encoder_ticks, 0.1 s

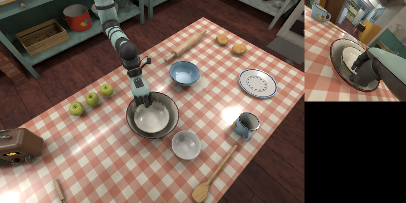R joints 18 6 106 0 -65 0, 520 -152 65, 17 -5 -98, 94 -30 17, 14, tips 15 32 124, 22 61 125, 5 61 124, -11 41 61, -27 39 56. Torso joints 586. Base. Camera 841 -397 717, -40 35 -85, 66 75 0
2252,2121,3250,2046,1309,2048,14,15,32,124,22,61,125,5,61,124,-11,41,61,-27,39,56,586,0,0,2048

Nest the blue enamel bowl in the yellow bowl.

2254,2101,3287,2041,1326,2052,15,15,31,124,21,62,125,5,63,125,-11,40,66,-27,38,60,586,0,0,2048
